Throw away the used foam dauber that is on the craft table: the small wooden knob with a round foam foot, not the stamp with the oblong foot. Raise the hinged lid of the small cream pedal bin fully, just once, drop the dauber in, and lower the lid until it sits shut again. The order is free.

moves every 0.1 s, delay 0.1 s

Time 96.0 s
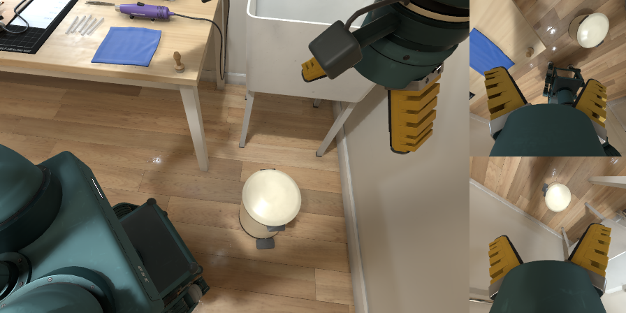C561 R536551295500600500438500579087e488485228 L479567393500600500562500421087e414495345

hold
R500506500500499499500 L497500504
R500514500499498498500 L491500511
R500528499498495496500 L484500520
R499540499497493494500 L479500527
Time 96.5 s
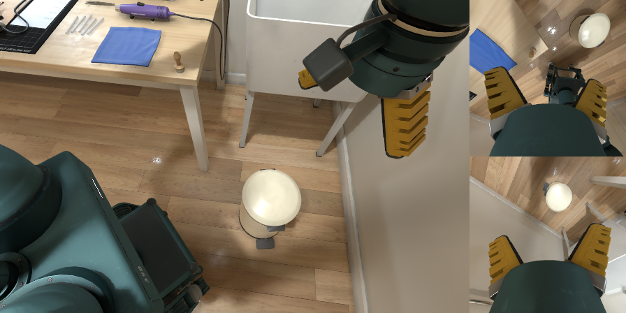C561 R536555295502600499436502577087e488486228 L477567396500600500562500421087e413495346

R499550499497492493500 L475500531
R498555499497491492500 L474500533
R498557499496490491500 L473500534
R498558498496490491500 L473500534
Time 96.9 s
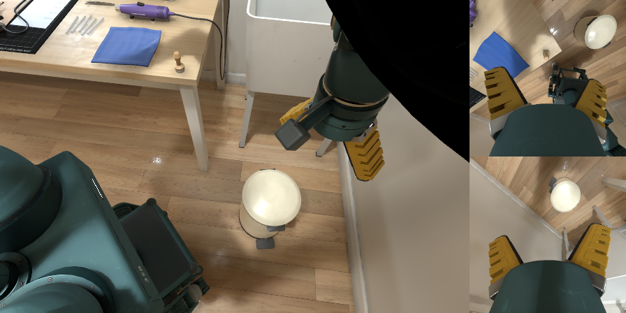C561 R536576295512599495428512569087e491487232 L467567409500600500562500421087e410497349

R499556499497490491500 L474501533
R499557498497490491500 L474501532
R499556498497490491500 L475501532
R498557498496490491500 L474500533
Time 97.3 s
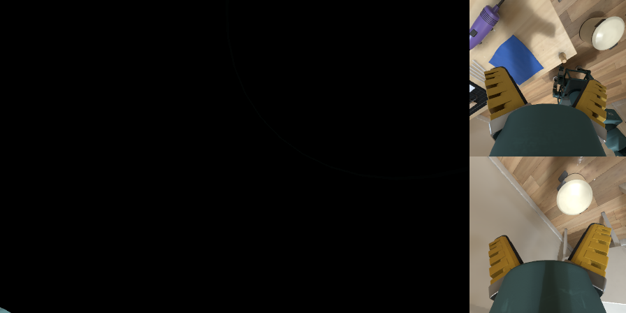C561 R535599294525596493422525557087e495492242 L456567422500600500562500421087e408501354

R498557498496491491500 L474500533
R499557498496491491500 L474500532
R499555499497490491500e493531558 L478500527
R499554499497490492500 L484500520
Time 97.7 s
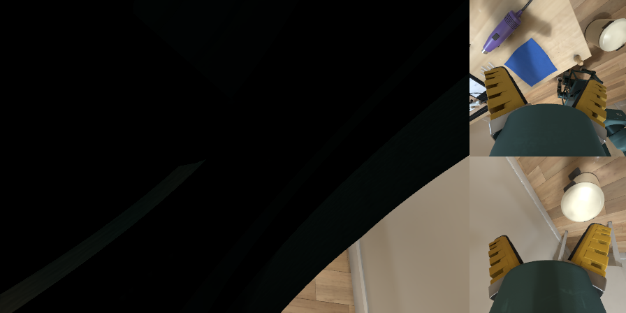C561 R535623293538592491419538544087e496501263 L446567436500600500562500421087e407507361

R499555498497491492460 L491500513
R500556498496491491460 L496500506
R500556499497490490460
R500557500497490491500
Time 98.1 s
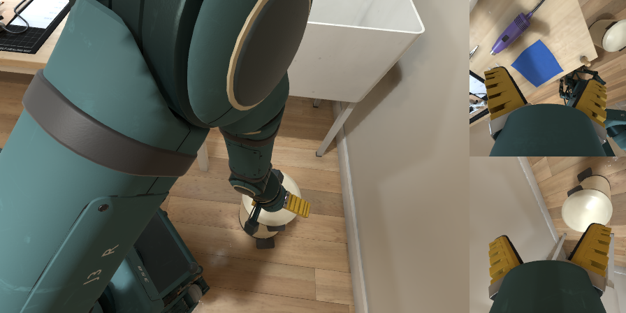C561 R534646292549587492418549530087e497518282 L442568440500600500562500421087e407510364

R499559500497490491500e516562521
R499558500497490491460e509566521
R499558500497490490478e502566520
R500558500497490490500e499568516
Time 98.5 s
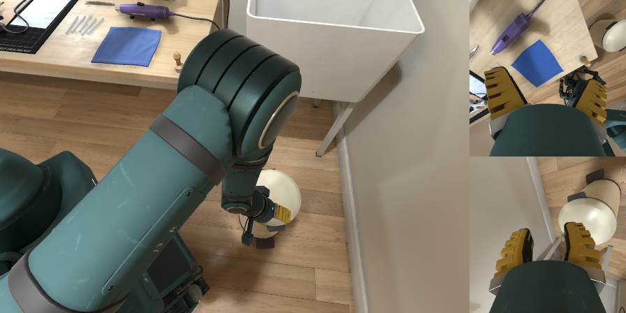C561 R534670292560580496422560516049e503543291 L442567440500600500562500421087e407510364

R500556500497490491500e494567513
R500556500497490491500e490568509
R500558499497491491500e488569504
R500558500497492492500e486568499
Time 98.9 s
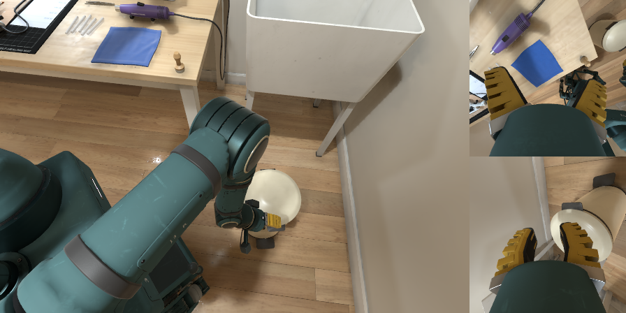C561 R533693292570572501428570502039e501570297 L442567440500600500562500421087e407510364

R500555500498494494500e486563494
R501550501
R502543501
R503530501
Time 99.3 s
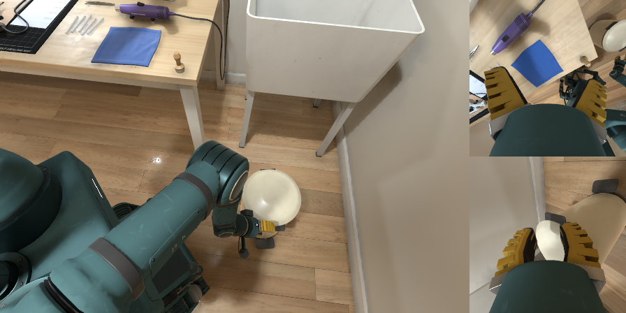C561 R533715292574567504433574496039e496596295 L442567440500600500562500421087e407510364

R503518500
R502507500
hold
hold
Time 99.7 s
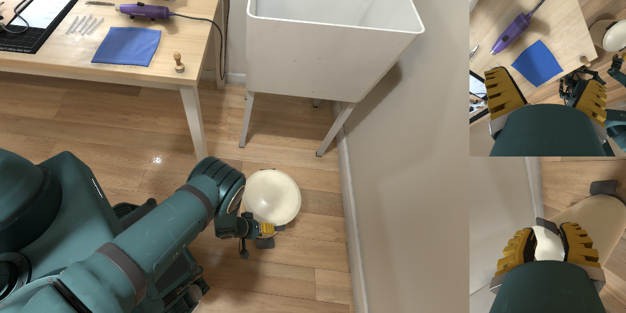C561 R534722292574567504433574496039e494605291 L442567440500600500562500421087e407510364

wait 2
R506505502500499500500
R513511503
R520518503500499500500
R522521503500499500500
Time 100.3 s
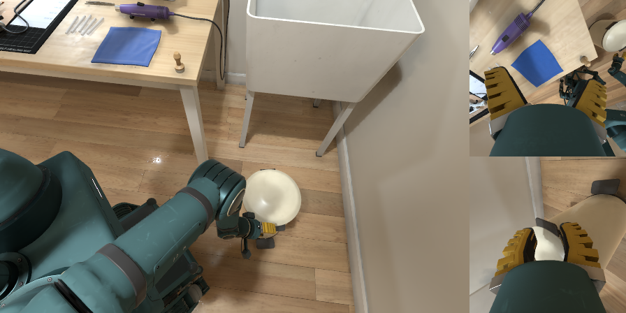C561 R537724292574567505433574495039e495607290 L442567440500600500562500421087e407510364

R519518502e508521479
R514512501e514514478
R508501500498500499500e512503488
R503490501495500498500
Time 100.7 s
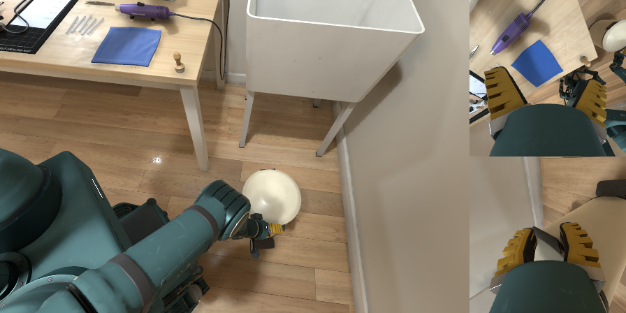C561 R545731293574567505433574495039e498615281 L442567440500600500562500421087e407510364

R500479503492499497500
R500470504488499495500
R500462506485499493500
R499458509484499491492
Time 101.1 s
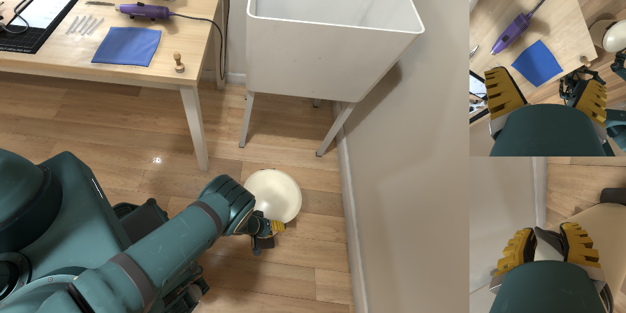C561 R545724294577564499437576486039e499609285 L442567440500600500562500421087e407510364

R499458512483498491500
R499459514483497490500
R499461516484496490500
R498462518484494491500
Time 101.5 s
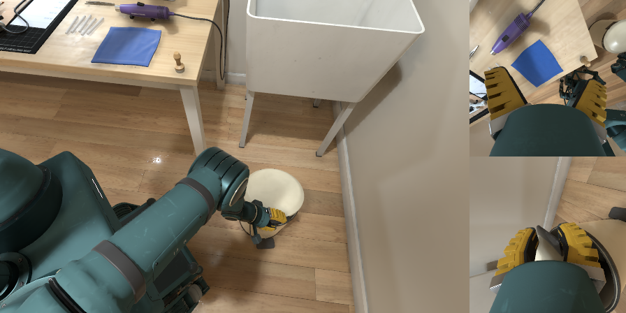C561 R545708298584553488447577466033e495598294 L442567440500600500562500421087e407510364

R497464520484491492500
R498467521485489493493
R498470522486487495500
R498472523487487496493
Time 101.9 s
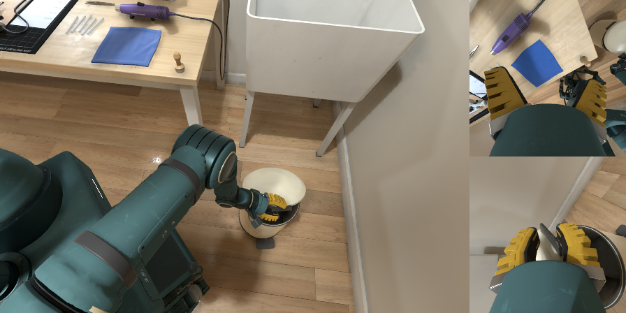C561 R544693306591540488461573444028e489590301 L442567440500600500562500421087e407510364

R497473524487486498500
R497475525488485499500
R497477525488484501500
R497480526488485502500
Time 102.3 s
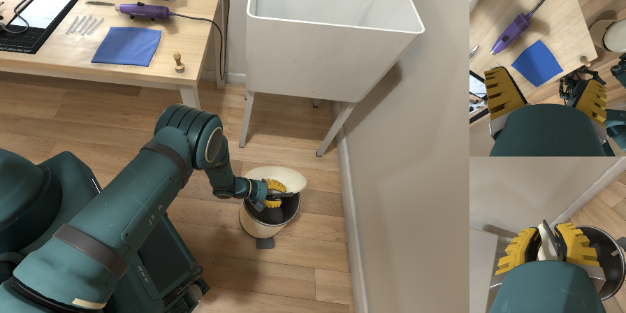C561 R543682315593536500476562425024e483582306 L442567440500600500562500421087e407510364

R497482527489485503500
R497483529489485504500
R497484530489485506500
R497485532489486507500
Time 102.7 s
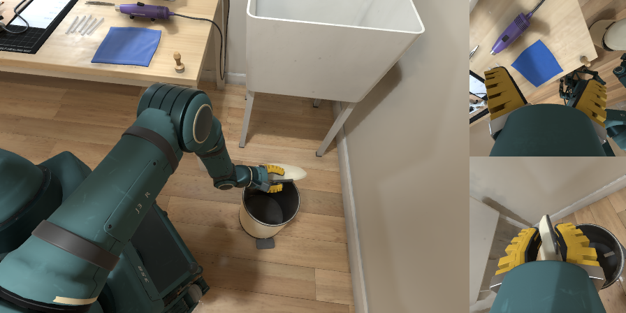C561 R541675327590541514492547412024e479573308 L442567440500600500562500421087e407510364

R497487533489487508500
R496488535488488508500
R497490538487489509500
R497492540486490509500
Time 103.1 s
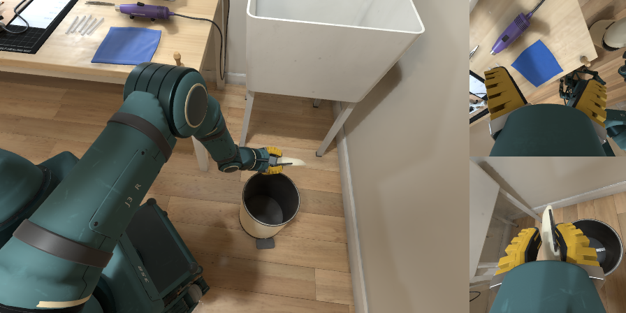C561 R540669340581554522505532405024e478564309 L442567440500600500562500421087e407510364

R498495540486493508500
R497497538487495506500
R497499536487496505500
R497501531487498503500
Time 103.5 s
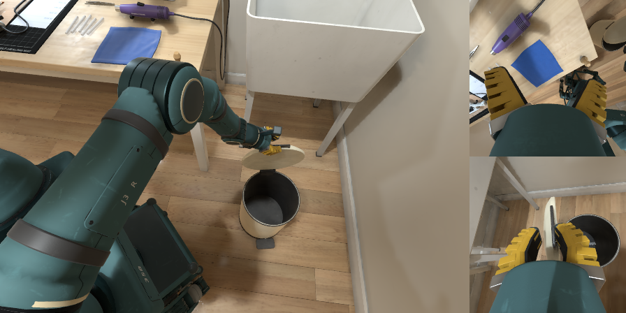C561 R539666356573566519512515402024e478563309 L442567440500600500562500421087e407510364

R498502524489499502500
R498502516492500501500
R500501510495500500500
hold
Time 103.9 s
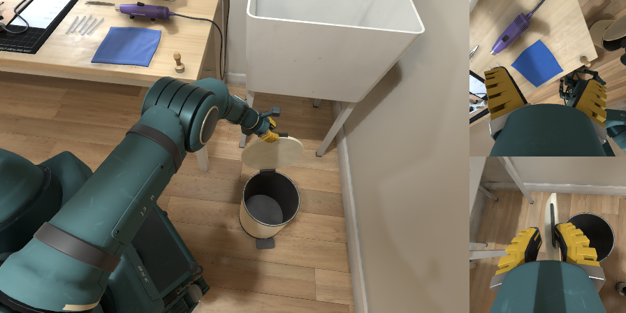C561 R538667367570571510513500401024e482572307 L442567440500600500562500421087e407510364

hold
hold
hold
R494494500
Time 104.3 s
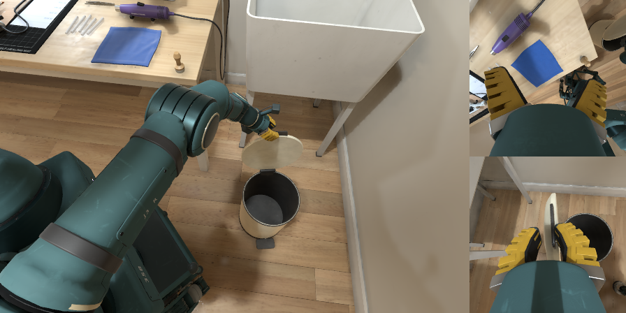C561 R538667368570571508513498401024e483574307 L442567440500600500562500421087e407510364

R487487501
R477477504500499502500
R470472507500499504500
R465466511501499507500
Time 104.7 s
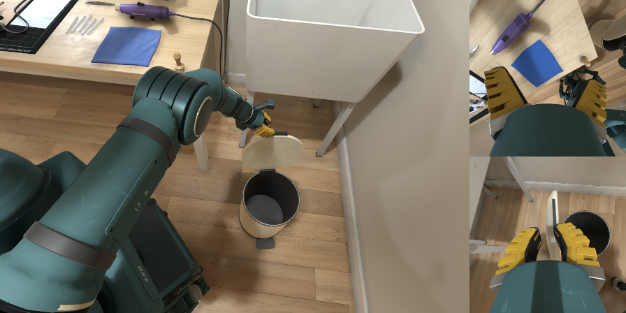C561 R532661369569572509515499401024e480567308 L442567440500600500562500421087e407511364

R463465514500499511500
R462462517500498513500
R463463517500498514500
R463463518501498514500
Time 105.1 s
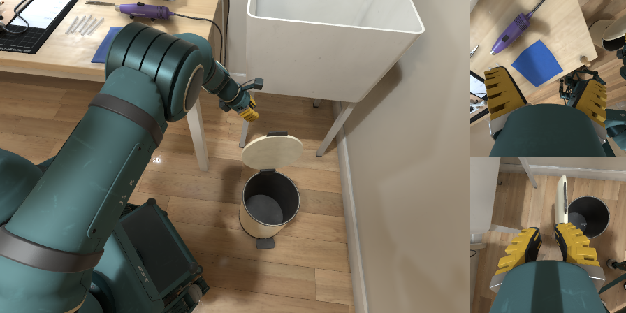C561 R517646375557581511517502401024e478552308 L442567440500600500562500421087e407511364

R463463519501498514531
R463464519500498514500
R463464519500498513500
R462464519501497514500
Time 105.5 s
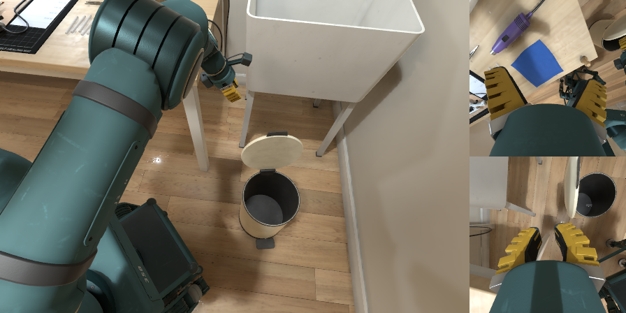C561 R501631382540590513519506402024e479542305 L442567440500600500562500421087e407511364

R461465519501497514500
R461466518501498514500
R459467517501498513500
R457469515501498513500
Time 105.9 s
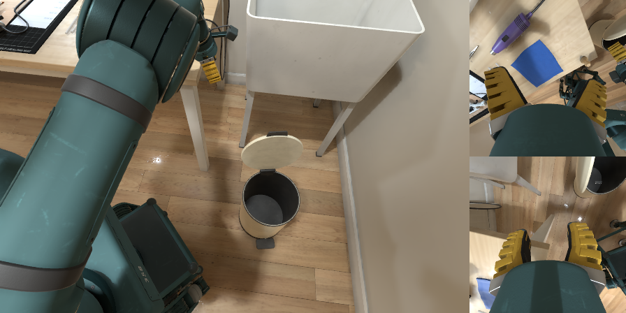C561 R483615391520597516521512403056e478538304 L442567440500600500562500421087e407510364

R455471514500498513500
R457476511500498512500
R459479509500498510500
R469485506501499506500
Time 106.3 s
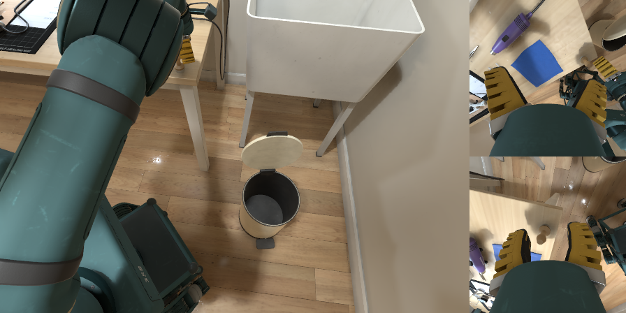C561 R468605395505598517521515403056e474537305 L442567440500600500562500421087e407510364

R479490504
R490495503
hold
hold
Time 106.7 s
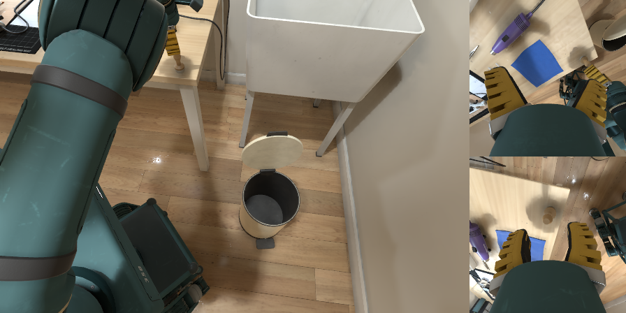C561 R460602397502598518521517404056e470537306 L442567440500600500562500421087e407510364

hold
R500509501
R498519503
R498531506
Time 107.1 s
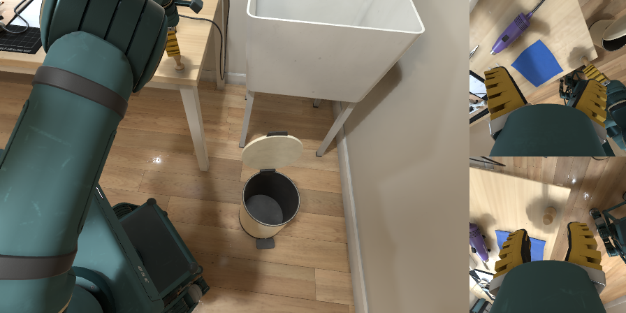C561 R460604397502598518521517404056e470537306 L442567440500600500562500421087e407510364

R498536507500500500460
R499532506500500500460
R499522504500500500460
R500511502500500500460
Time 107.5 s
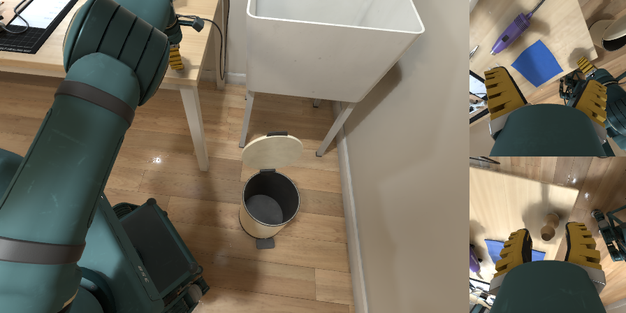C561 R459617400501599517521517404043e468547310 L442567440500600500562500421087e407510364

R500504500500500500469
hold
R500500500
hold
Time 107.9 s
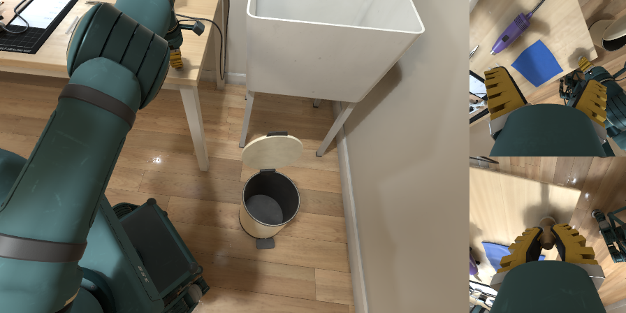C561 R459619400501599517521516404011e468549310 L442567440500600500562500421087e407510364

hold
hold
hold
R503494496
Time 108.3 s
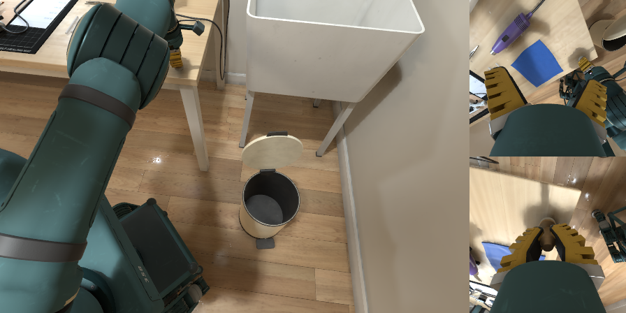C561 R459619400501599517521516404009e467549310 L442567440500600500562500421087e407510364

R507488490
R515487479e526471484
R523491467
R529499459500500499500
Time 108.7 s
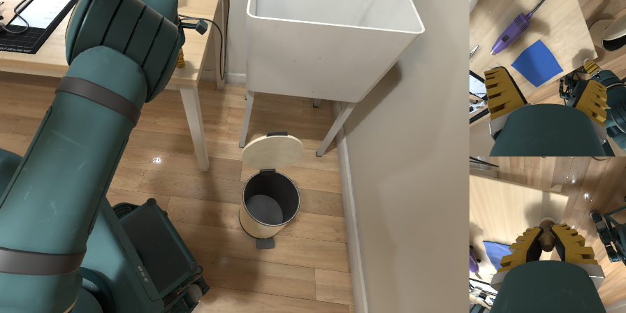C561 R463615394502598517521517404008e472542307 L442567440500600500562500421087e407510364

R531507456501500498500
R532516457501499497500
R532521460501499497500
R533527463501500497500
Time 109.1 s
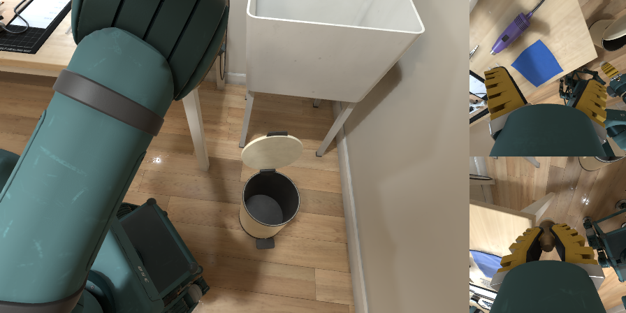C561 R476619377505598519522518404008e486529297 L442567440500600500562500421087e407510364

R531529466501500497500
R530534469501500496500
R530538472502500496500
R529541475502500496500
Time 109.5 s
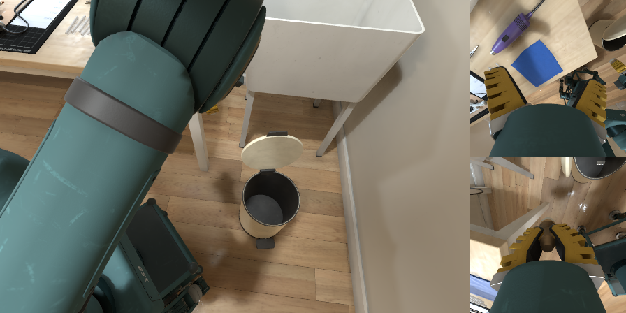C561 R488631363509597521523518404008e492526291 L442567440500600500562500421087e407510364

R528542477502500497500
R527543480502500496500
R528545481502500496500
R527546482502500496500
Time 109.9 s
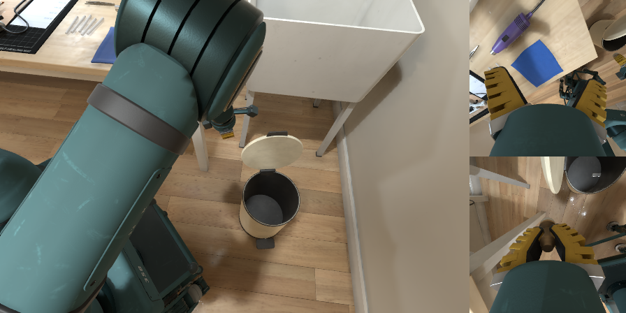C561 R500649354514596524524520405008e493531293 L442567440500600500562500421087e407510364

R527546483502500496500
R525544485
R526545485501500496500e453542532
R528543486502500496500
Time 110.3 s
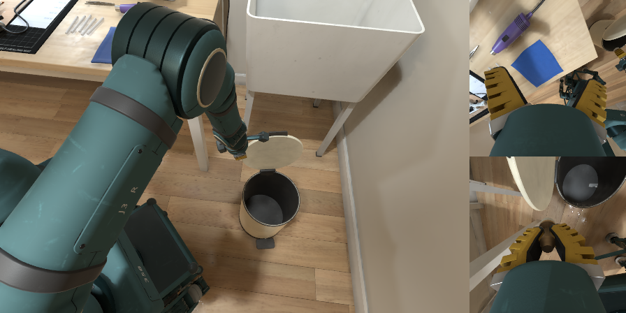C561 R511668346518595526525521405008e486543302 L442567440500600500562500421087e407510364

R528542487503499495500
R528543485502500496500
R529545484502500496500
R529544483502500496500
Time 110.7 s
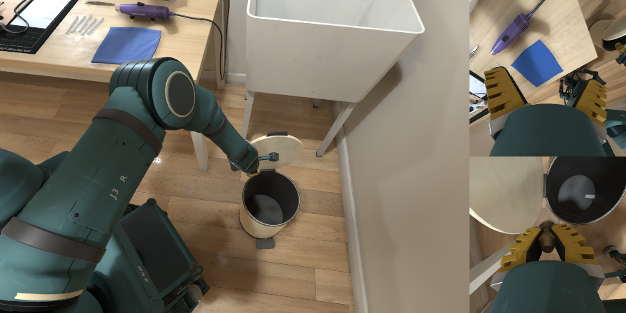C561 R522686340523593528526522406007e474564310 L442567440500600500562500421087e407510364

R529544481502500495500
R529543480502500496500
R530544479502500497500e522547481
R529541480e535538475
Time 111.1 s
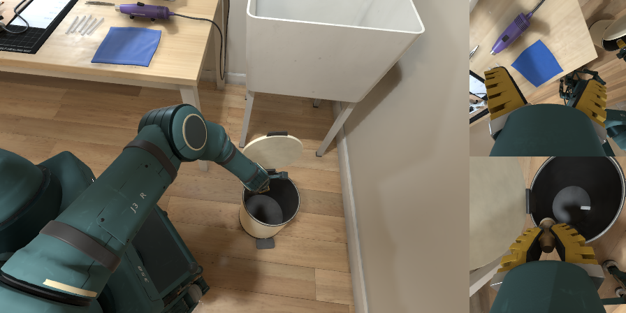C561 R534704332527591530528522407007e477585308 L442567440500600500562500421087e407510364

R526538482e536533472
R518530487e526528476
R511521493500500499500e515521483
R505511498
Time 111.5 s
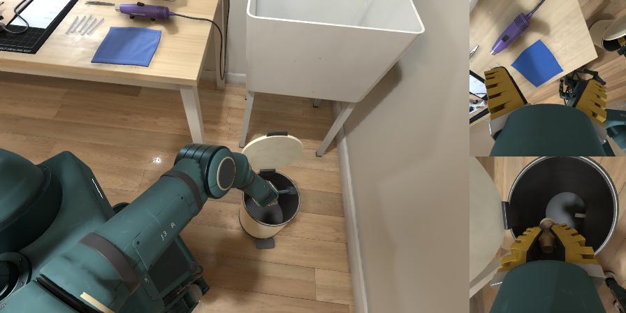C561 R543718326528591531528523407007e489599297 L442567440500600500562500421087e407510364

hold
L500500500
hold
R500500500500500500539
R500499500
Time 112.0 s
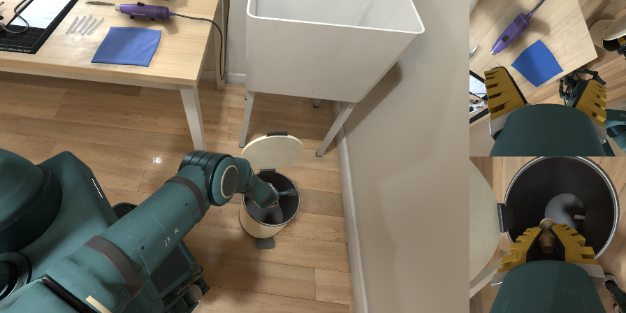C561 R544720326529591531529523407007e491602295 L442567440500600500562500421087e407510364

hold
hold
hold
hold
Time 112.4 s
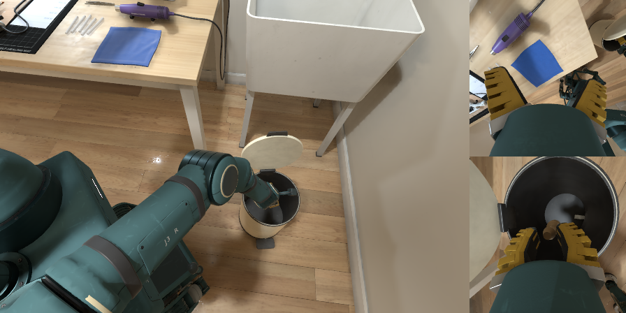C561 R544720326529591531529523407042e491602295 L442567440500600500562500421087e407510364

hold
hold
hold
R499492502500501499500
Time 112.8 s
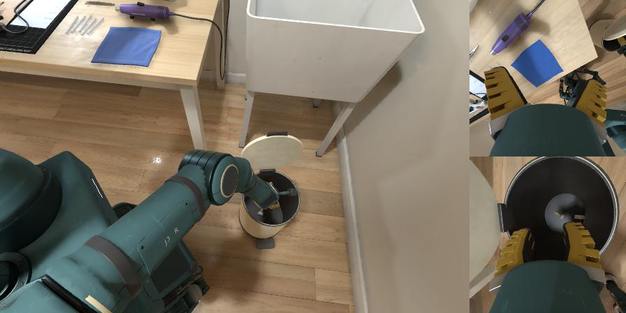C561 R544720326529591531529523407047e491602295 L442567440500600500562500421087e407510364

R497484505499502497500
R493472510498503494500
R488463513497503492500
R482456515497504491500
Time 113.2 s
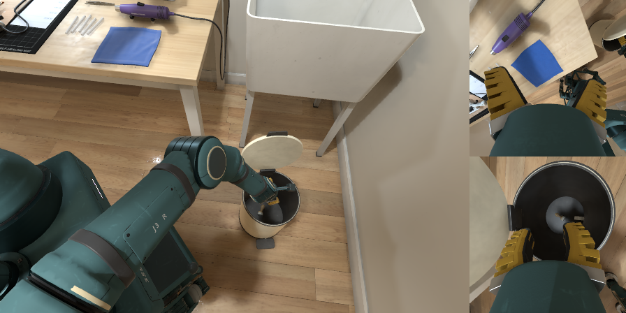C561 R542711328535589528527520406047e485597300 L442567440500600500562500421087e407510364

R477455513497504490479
R473453512497505490500
R473454511497505490500
R475454516496505490500
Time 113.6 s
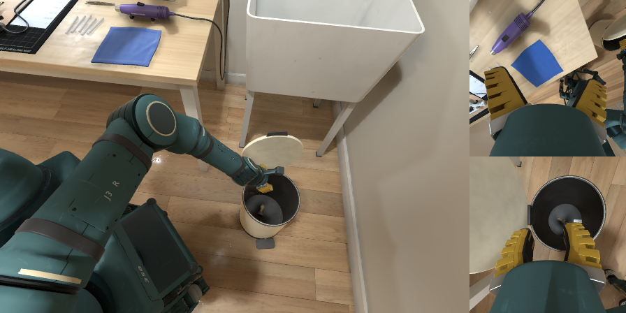C561 R532693334548585523523513404046e463585311 L442567440500600500562500421087e407510364

R478455521496505489500
R485457528496505489500
R492459534496504490500
R500463539497504490500
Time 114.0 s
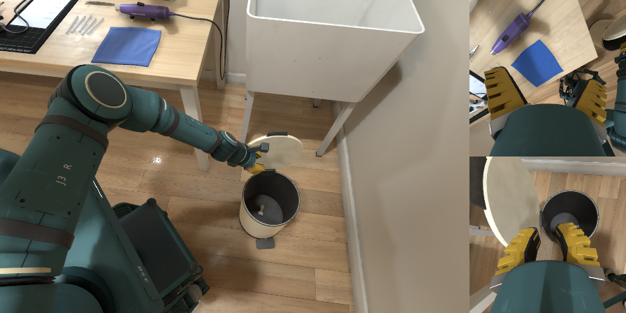C561 R525674343561578515518505402028e445573314 L442567440500600500562500421087e407510364

R504466542497504491500
R508472541498503494500
R511477537499502497500
R512486528
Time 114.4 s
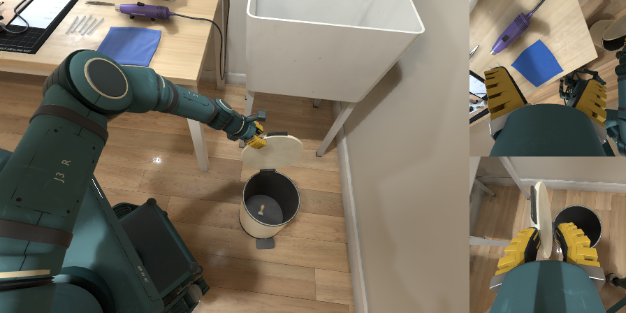C561 R527661360570571509514499401028e448567315 L442567440500600500562500421087e407510364

R511494518
R507499509
hold
hold
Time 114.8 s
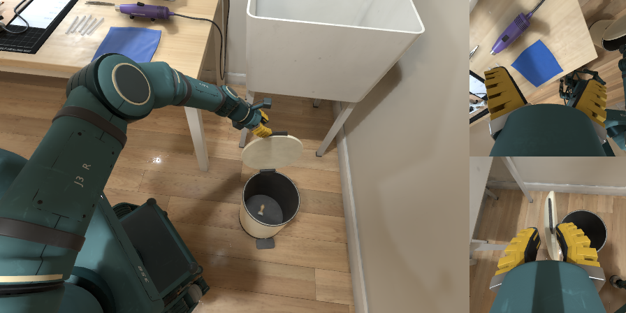C561 R531659366570571509513499401028e456567314 L442567440500600500562500421087e407510364

hold
R504505501
R509510501
R514515501
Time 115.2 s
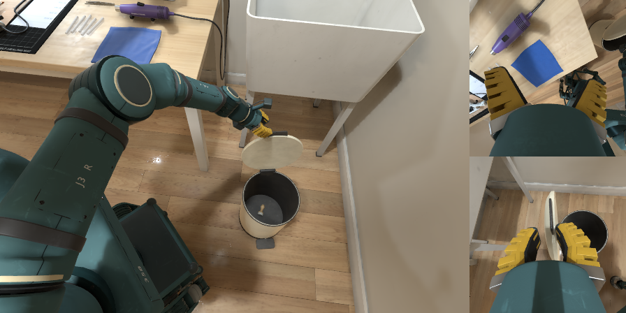C561 R532660367570571509514499401028e456568314 L442567440500600500562500421087e407510364

R516517502
R514515502
R511511500
R506505494503499500500
